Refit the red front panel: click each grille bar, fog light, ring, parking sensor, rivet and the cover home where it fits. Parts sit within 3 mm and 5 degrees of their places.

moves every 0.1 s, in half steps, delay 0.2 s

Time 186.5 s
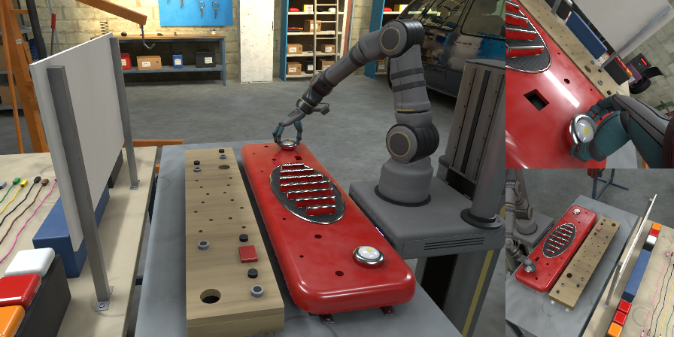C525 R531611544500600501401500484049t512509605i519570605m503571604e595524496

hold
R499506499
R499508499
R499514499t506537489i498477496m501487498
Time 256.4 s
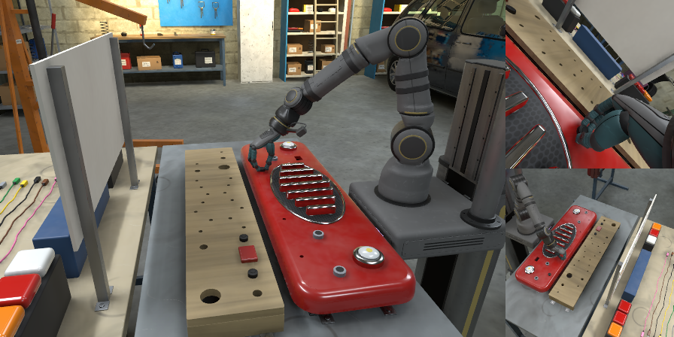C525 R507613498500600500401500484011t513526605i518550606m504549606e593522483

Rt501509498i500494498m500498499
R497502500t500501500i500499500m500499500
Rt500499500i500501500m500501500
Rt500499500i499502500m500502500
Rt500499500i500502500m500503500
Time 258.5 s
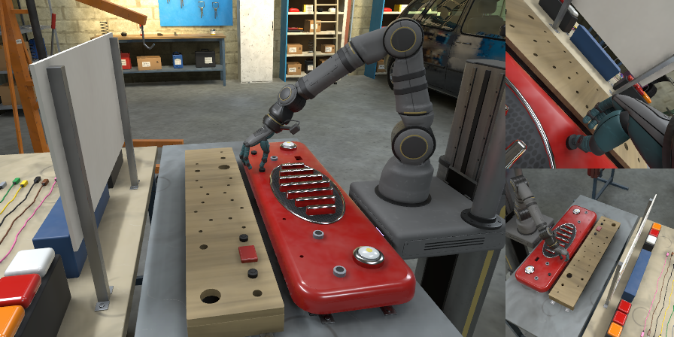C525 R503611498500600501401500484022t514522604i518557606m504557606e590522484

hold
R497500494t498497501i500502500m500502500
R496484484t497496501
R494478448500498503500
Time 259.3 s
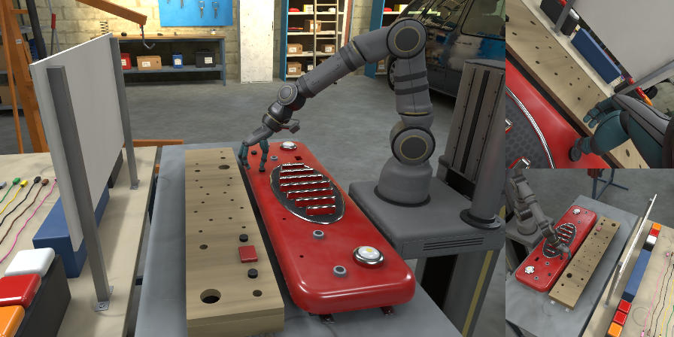C525 R502609491500600500401500483028t511519605i518559606m504559606e593522482

R487498350500484500500
R488500348499482501500
R488500348499482501500t501500499
R488500348499482501500
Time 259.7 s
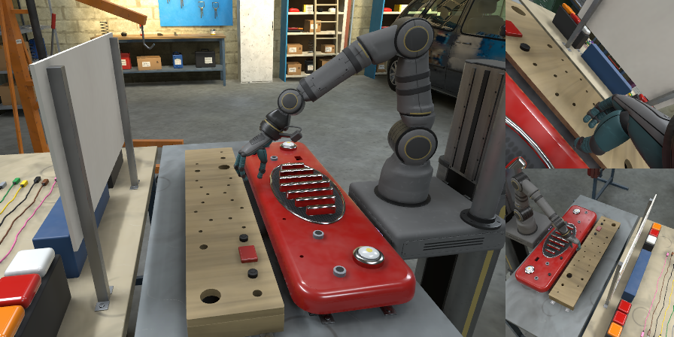C525 R500608468500600501403501477027t512519605i518559606m504559606e593522479

R488500348500484500500
R490500350499486499500
R489502353499488499500
R488508365
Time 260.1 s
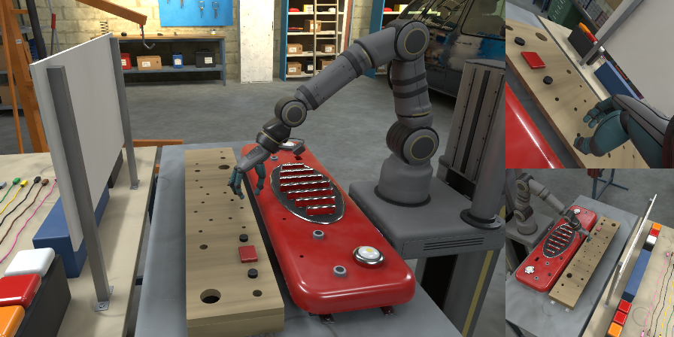C525 R498608444500600501405500468027t513519604i518559606m504559606e588523475

R490516385499496501500
R494524418
R497528450
R499522479
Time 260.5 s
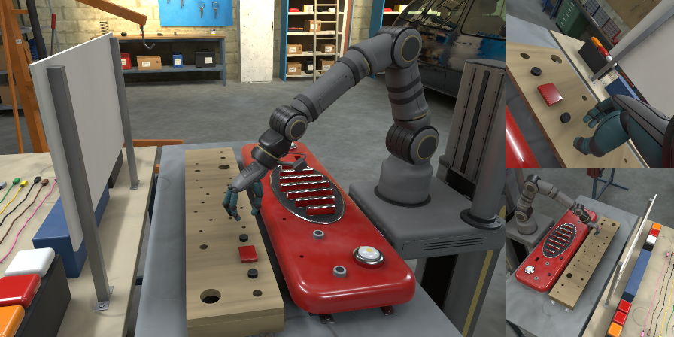C525 R496609422501600501407501463027t513519604i518559606m504559606e581526467

hold
hold
hold
hold
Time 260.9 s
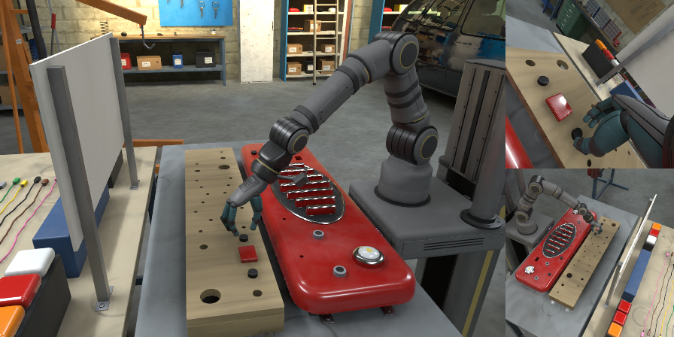C525 R496613415500600500407500463027t513519604i518559606m504559606e579528463

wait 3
R499512501
R499522501
R499530501
R499526501
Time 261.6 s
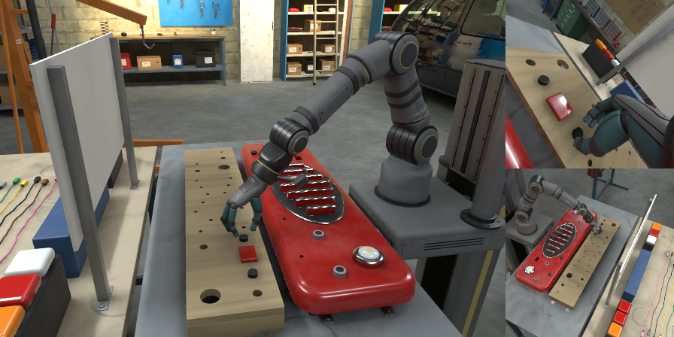C525 R496614416500600500407500463027t513519604i518559606m504559606e578529463

R499518501
R499510501
Ri500501500
Rt500502501i500496500m500497500
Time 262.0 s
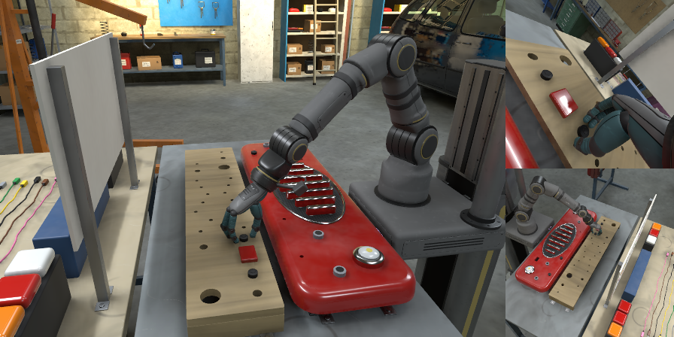C525 R496617415500600500407499463027t513519604i518558606m504559605e577530462

Rt500504500i500494500m500495500
Rt500505500m500495500
Rt500506500i500493500m500494500
Rt500505500i500493500m500495500
Rt500505500i500492500m500494500
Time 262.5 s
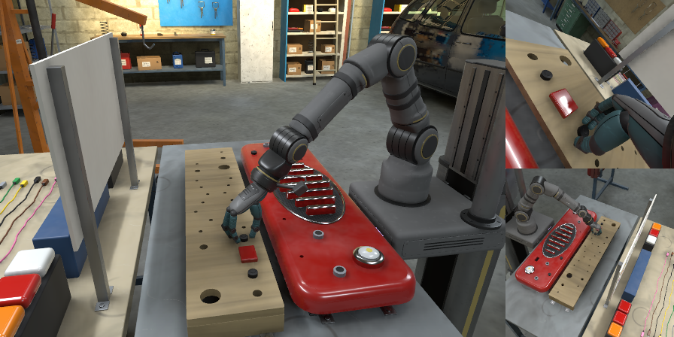C525 R496617415500600500407499463019t513522605i518554606m504554605e577530462

Rt500501500i500491499m500499500
Rt500504499i499494498m500498499
Rt500510497i499492497m500497498
Rt501515496i499490496m500495498
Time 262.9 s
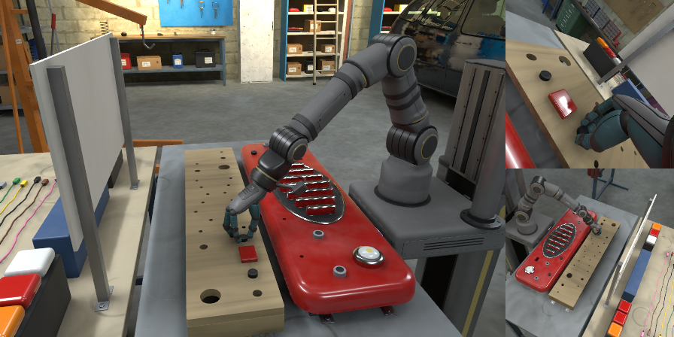C525 R495617415499600499407499463014t513523605i519550607m503550606e577530462

Rt501516495i499489496m500495498
Ri499488495
hold
Ri499488496m501494498
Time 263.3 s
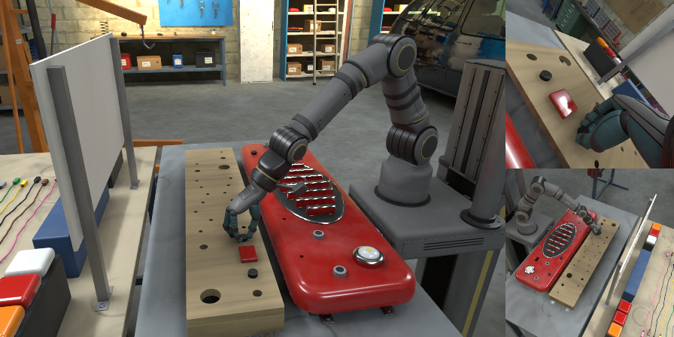C525 R495617415499600500407499463012t513526605i518549606m503550606e577530462

hold
hold
R501494501
R501484501
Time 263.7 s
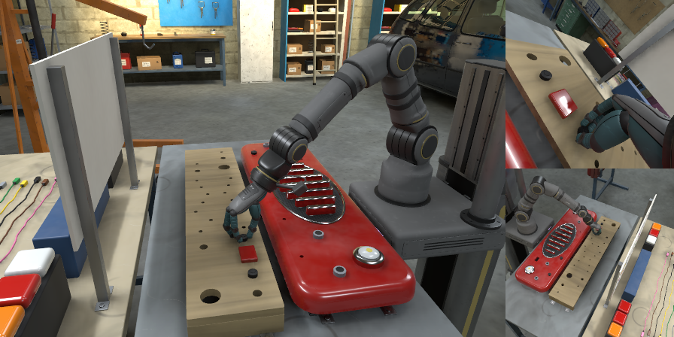C525 R495617415499600500407499463011t513526605i519549606m504550606e577530462

R501468501
R500456503t501511497i499492497m500495498
R507452507500502500500
R518452513500504500500
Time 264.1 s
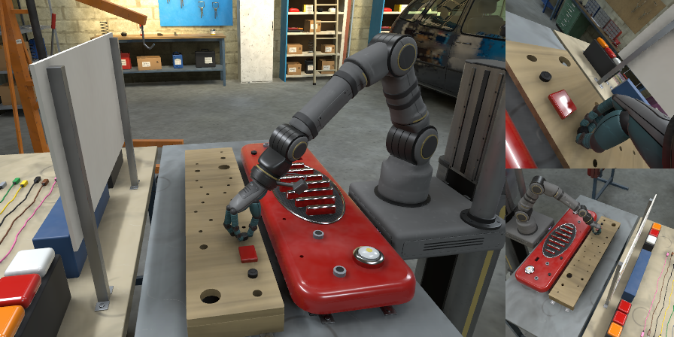C525 R496615415500600500407500463011t513525605i519549606m504550606e578529462

R542462529500512500500
R564472544500522500500
R581484556501530499500
R588492560501534499500t502513497i498491497
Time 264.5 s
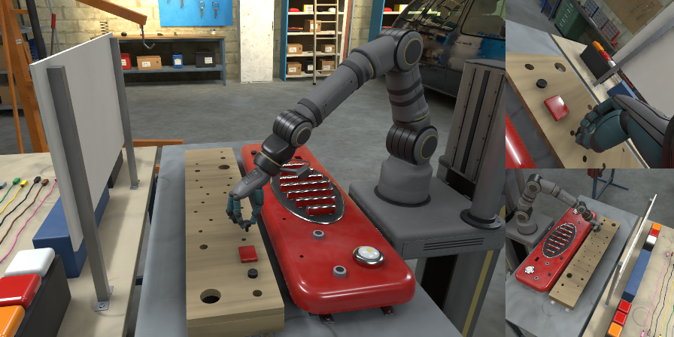C525 R499607418500600500406500466012t513525605i519549606m503550606e585525466

R582498557501526499500t502514495i498490496m500495497
R571502551500518500500t502516495i499489496m500494497
R551506537
R533508523m501495498
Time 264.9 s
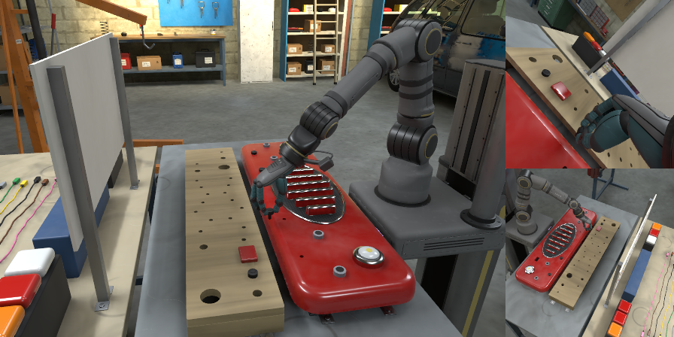C525 R511606426500600500402500480011t513525605i518549606m503549606e595522471

R517508512t501513496i499491496m501496498
Rt500511497i498492497
hold
Rm500496499
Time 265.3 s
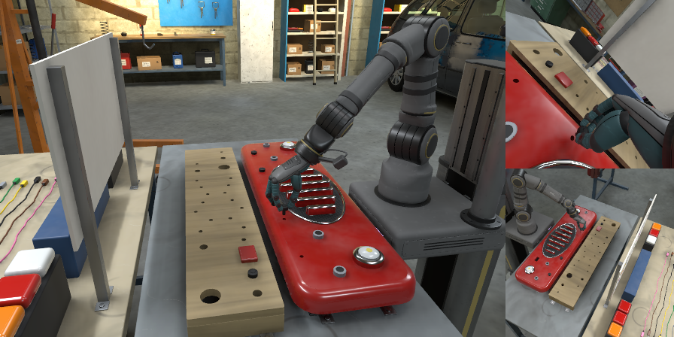C525 R518607430499600500401499484011t513525605i519549606m504549605e600521476

hold
hold
hold
R499502501
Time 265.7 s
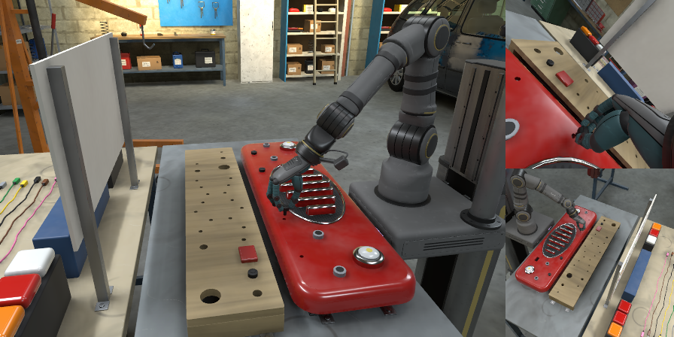C525 R519607431500600500401500484012t513525605i518549606m504549606e600521476

R497506500
R497512500
R497514500
R499516501
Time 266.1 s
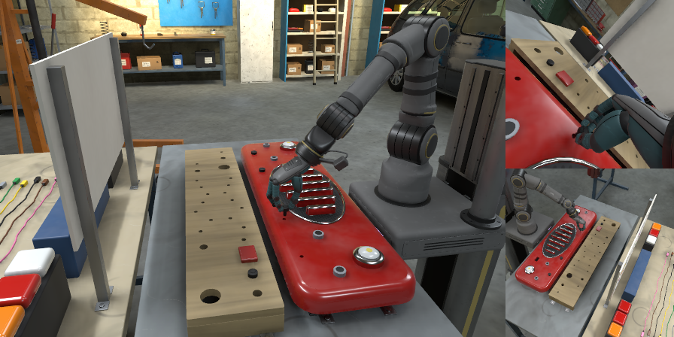C525 R518608431500600500401500484012t513525605i518549606m504549606e600521476

R499516501
R499516501
R499514501
R499514501
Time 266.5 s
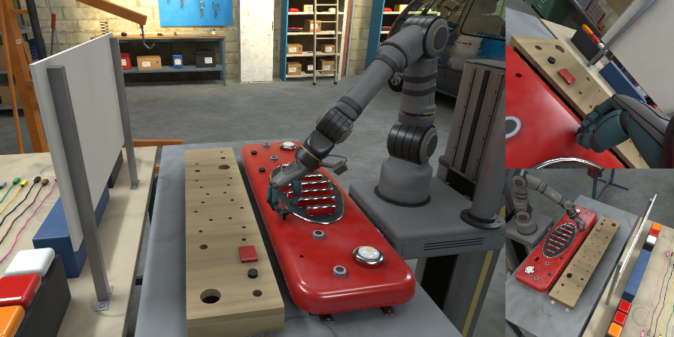C525 R518610430500600500401500484012t513525605i518549606m504549606e599521475

R499514501
R499512501
hold
hold
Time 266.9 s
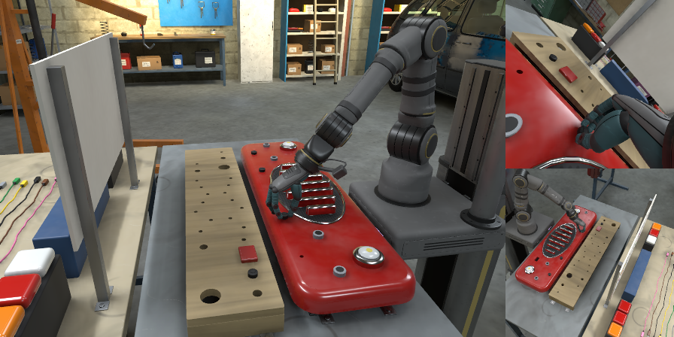C525 R518613430500600500401500484012t513525605i518549606m504549606e598521474

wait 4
R497500503
hold
hold
Rt499512497i500492498m500496498
hold
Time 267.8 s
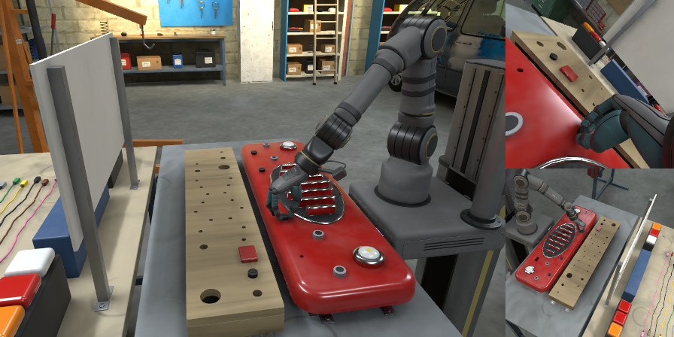C525 R518613431500600500401500484012t513525605i518549606m504549606e597521473

hold
R499502501t500511497i499494498m500497499
R499504501t500505499i500498499m500499499
Rt501500500i500501500m500501500
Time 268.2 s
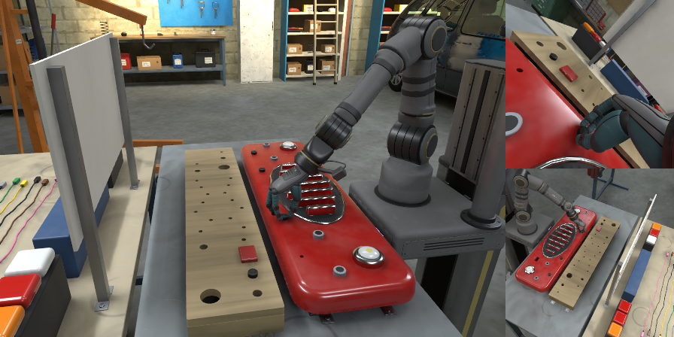C525 R518613431500600500401500484012t512524605i518548606m503549605e597521473

Rt500499500i500501500m500501500
Rt500498500i500502500m500502500
R499500501t500498500i500503500m500503500
R499486501t500496500i500506500m500505500
R496474501t500495499i499510499m500505500
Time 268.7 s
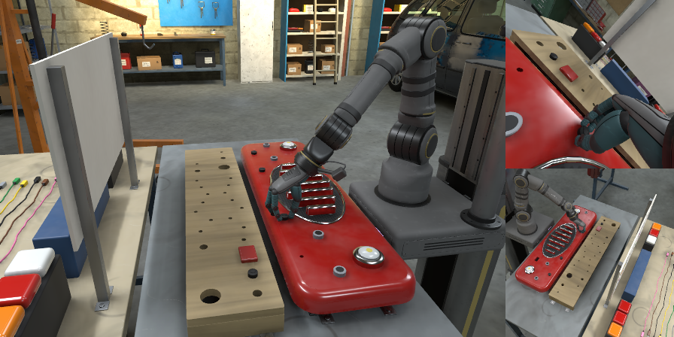C525 R518613431500600500401500484016t513522605i518550606m503551605e597521473

R490468501t500498499i499507499
R482474501t500502500i500502500
R474488502t500503500i500499500
R472502502t500503500
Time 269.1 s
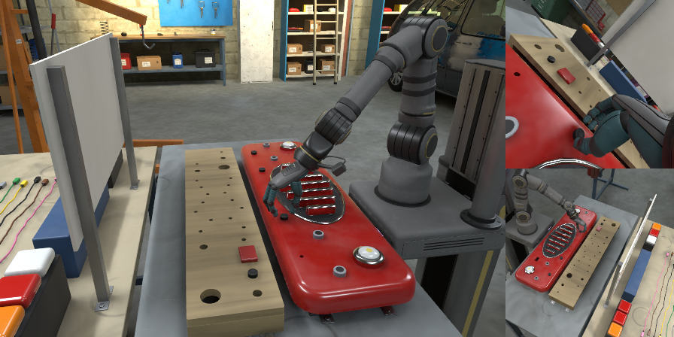C525 R518610431500600500401500484026t513519604i518559605m503556605e598521474

R477514502i500499500
R487522501
R496524501
R499522501
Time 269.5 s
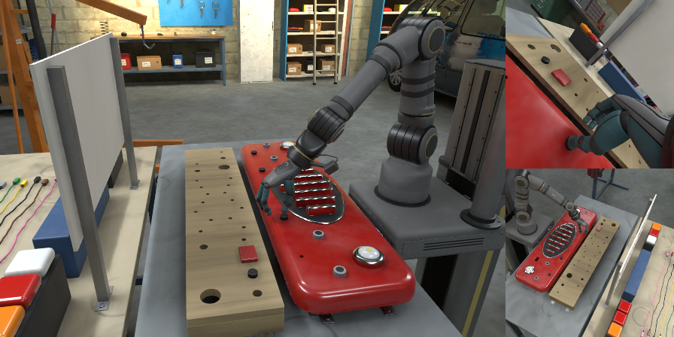C525 R513611431500600500401500484022t513522604i518557605m503556605e595522472

hold
hold
hold
hold
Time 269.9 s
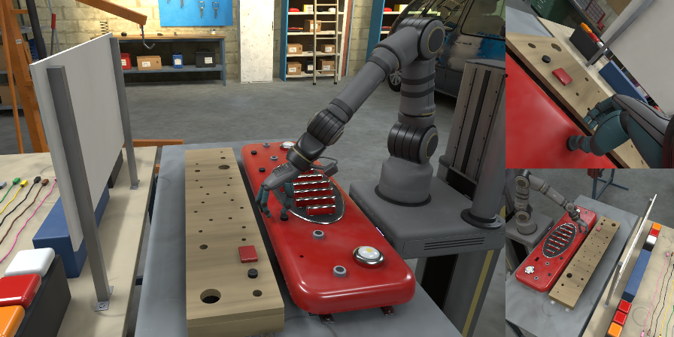C525 R514611431500600500401500484021t512523604i518557606m503556605e595522472

R494500500t501496501i500502500m500503500
R492484488
R480478453501492501500t502495502
R472474413500484503500
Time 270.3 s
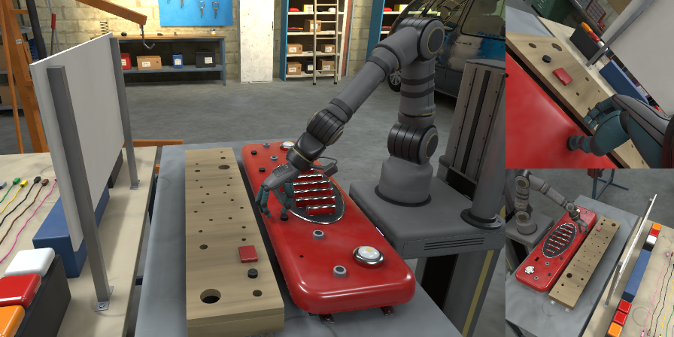C525 R513611430501600500401501484025t512521604i518558606m503558605e595522472

R463484380500470500500t500499500
R460492362500462500500t499501499
R457498356500458500500
R458500358499458501500
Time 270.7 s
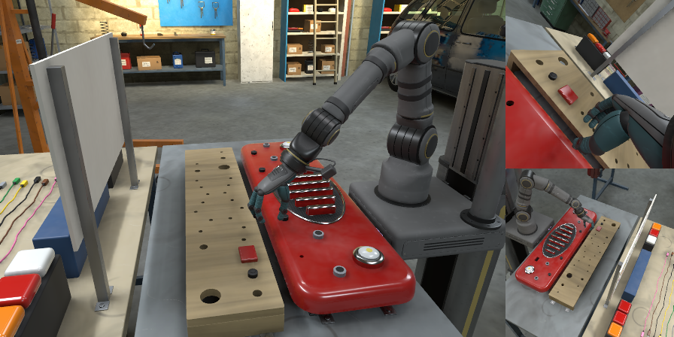C525 R509608417500600501403500474028t513518605i518559606m503559605e591523468

R462508370497468500500
R467516390497478500500
R476524423
R486526453
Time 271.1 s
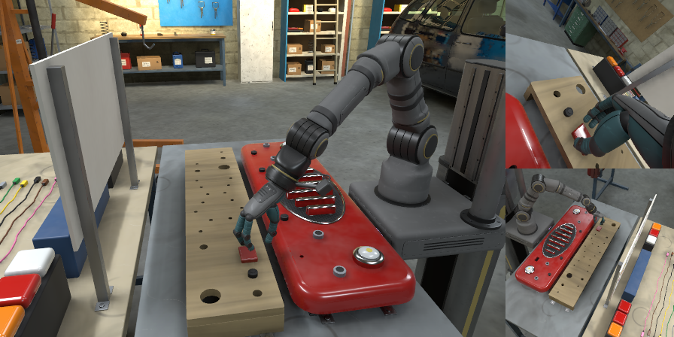C525 R503609395500600501411501455028t513519604i518559606m503559605e580529458

R493520479
R496512493
hold
hold
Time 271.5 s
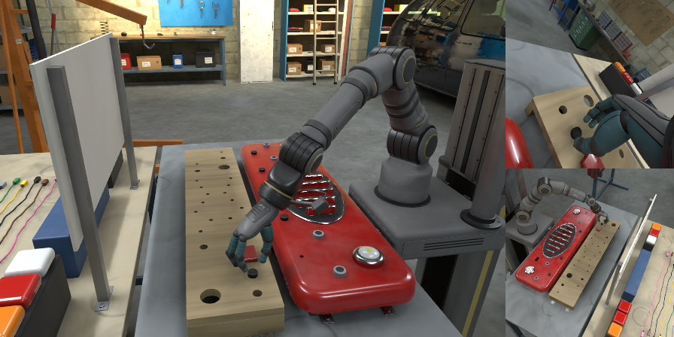C525 R500612387500600501412501452028t513519604i518559606m503559605e574535452

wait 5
R500498503
hold
hold
hold
R501510501
R501520501
R501528501
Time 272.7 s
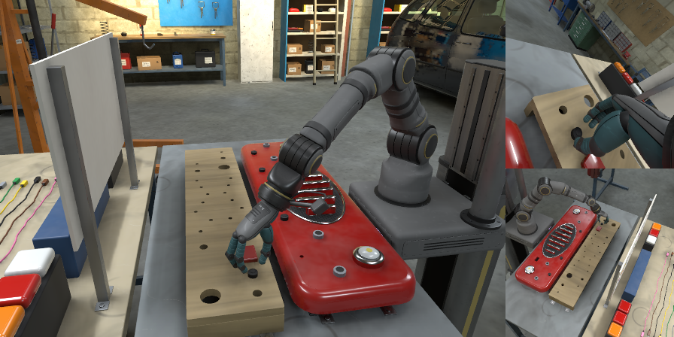C525 R500613387500600500412500452028t513519604i518559606m503559605e574535452

R501526501
R501518501
hold
hold
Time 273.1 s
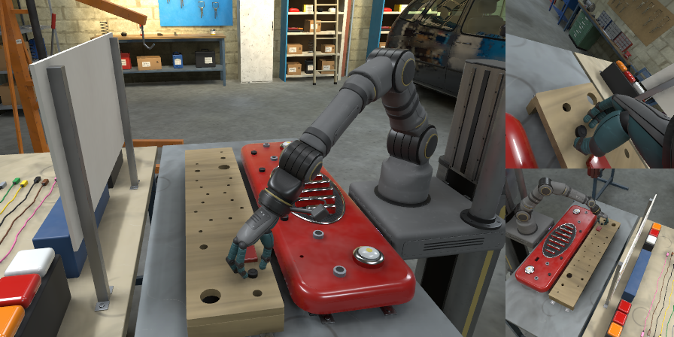C525 R501617387500600500412500452028t513519604i518559606m503559605e574536451

Rt500502500i500497500m500497500
Rt500505500i500495500m500495500
Ri500494500m500495500
Rt500504500i500493500m500495500
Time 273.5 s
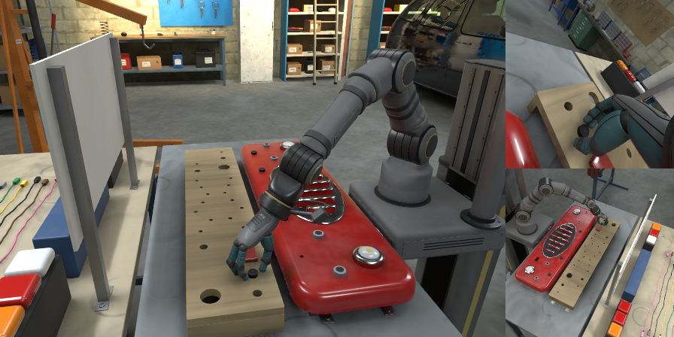C525 R501617387500600500412500452026t513520604i518558606m503558605e574536451

Rt500504500i500493500m500495500
Rt500504500i500493499m500495500
R500504503t500502500i500492499m500494500
Ri500495498m500499499
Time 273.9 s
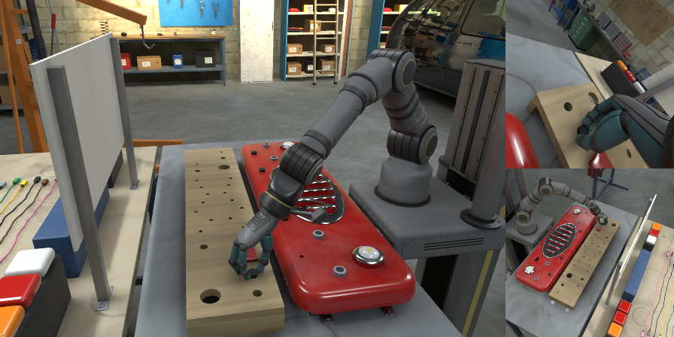C525 R500617387500600500412500452015t513525604i518553606m503552606e574536451

Rt501508498i499493498m501499499
Rt501514496i499492497m501498498
Rt502515495i499491497m500497498
Rt501515495i499490497m500495498
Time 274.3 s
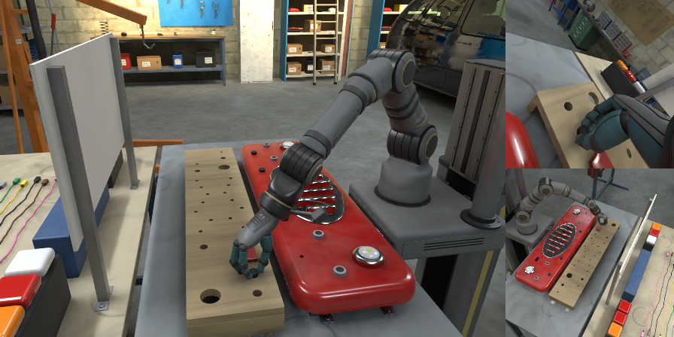C525 R501617387500600500412500452013t513525605i518550606m504550605e574536451

hold
hold
R500492503
R500482503
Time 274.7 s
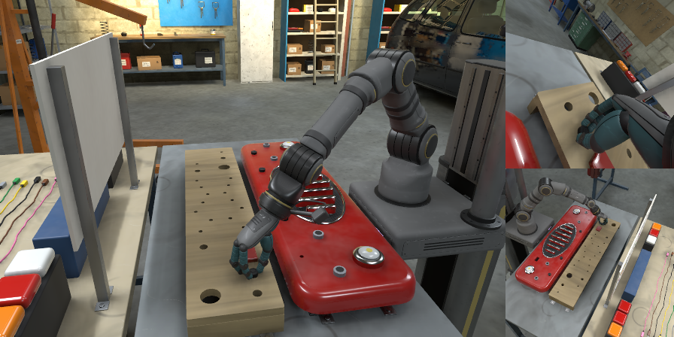C525 R501617387500600500412500452011t513526604i517550606m503550605e574536451

R500466503
R500454503t501510497i500492497m500496498
R510450507500504500500
R522452512500508500500m501496499
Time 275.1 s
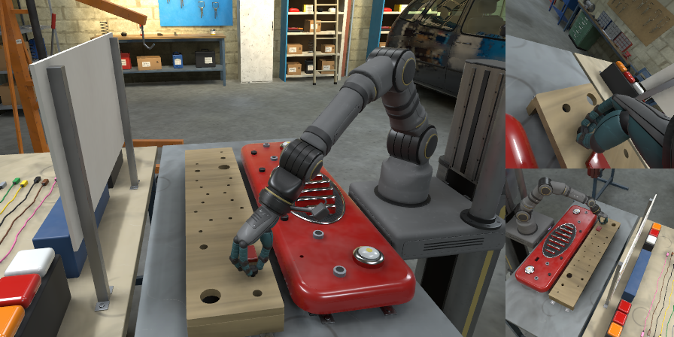C525 R501614387500600500412500452012t513526604i517550606m503550605e574536451

R543460519500520500500m501497499
R563472526500532500500
R573484530500542500500
R577492532500544500500
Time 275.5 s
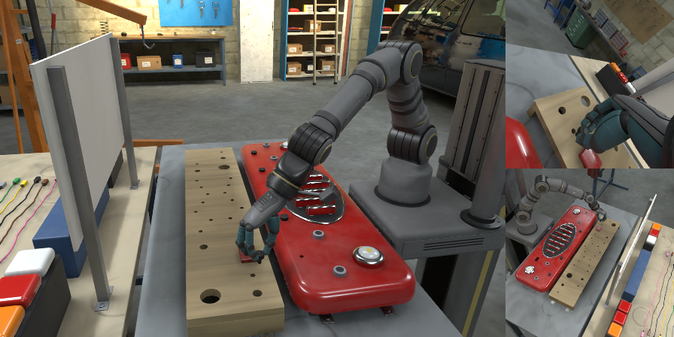C525 R505607389500600500410500457012t513525604i518550606m504550605e578532454

R577498534500538500500t501512496i499492497m500496498
R577500534500528500500t502514496i499491497m500495498
R563504528i499490497
R545508521501508499500
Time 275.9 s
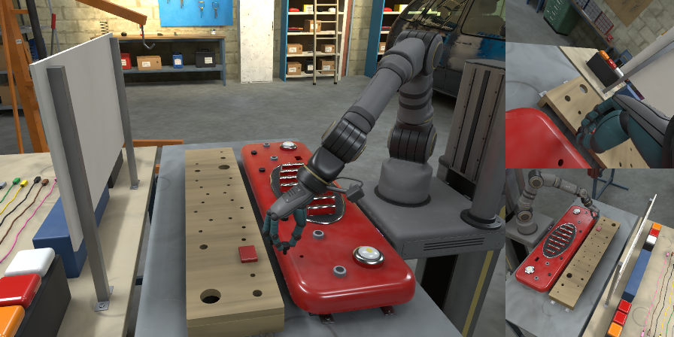C525 R519606394500600500402500480012t513526604i518550606m503550605e591526456

Rt501514496
Rt501510497i500493497m500497498
hold
Rm500497499
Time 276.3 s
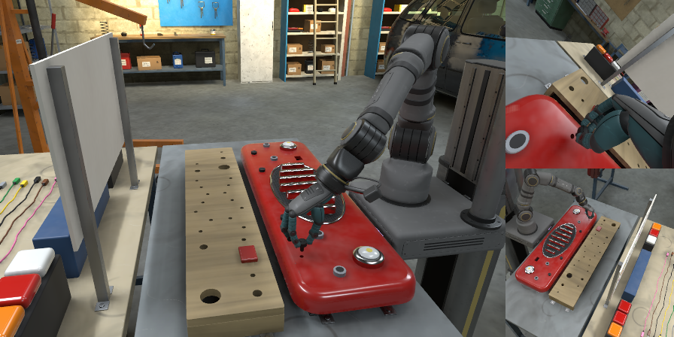C525 R524607396500600500401500484012t513526604i518550606m503550605e593525459

Ri499493498
hold
hold
R499502501
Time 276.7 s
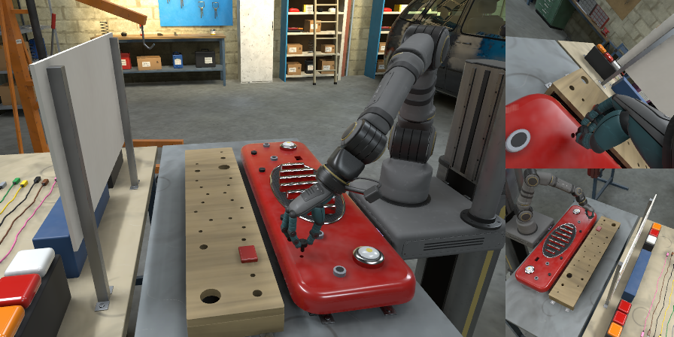C525 R524607396500600500401500484012t513526604i518550606m503550605e593525459

R499508501
R497512500
R497514500
R497514500
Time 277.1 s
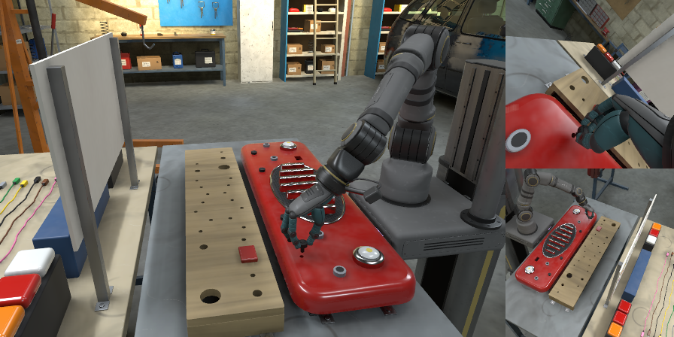C525 R524608396500600500401500484012t513526604i518550606m503550605e593525458

R499514501
R499514501
R500516503
R500516503
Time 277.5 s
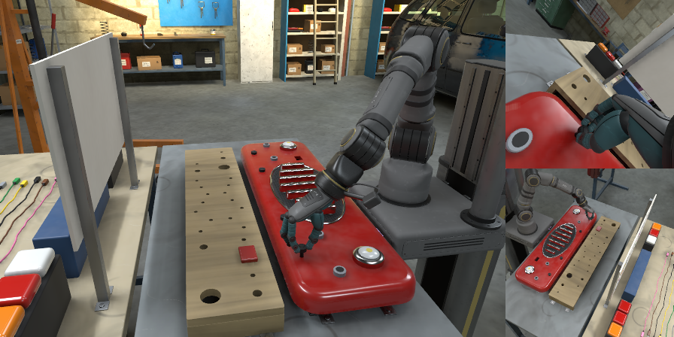C525 R524610396500600500401500483012t513526604i518550606m503550605e593526457

R500516503
R499512501
hold
hold
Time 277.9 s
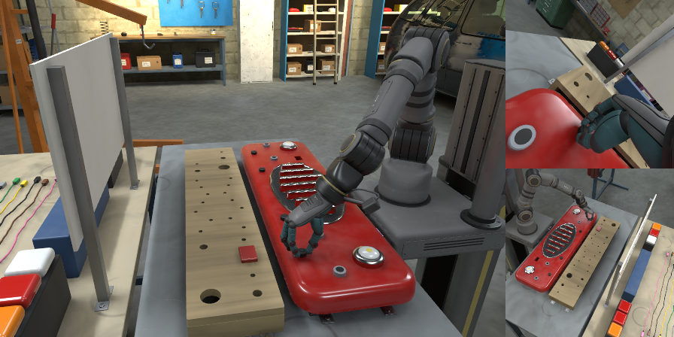C525 R524613396500600500401500484012t513526604i518550606m503550605e592526456

Rt500510497m501496498
hold
hold
R499502501t500505499i500496499m500498499
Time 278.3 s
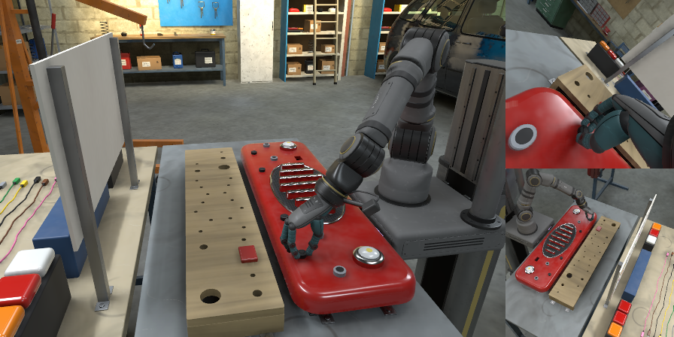C525 R524613396500600500401500483012t513526604i518550606m503550605e592526456

Rt501500500i500501500m499500500
Rt500499500m500501500
Rt500499500i500502500m500502500
Rt500498500i500502500m500503500
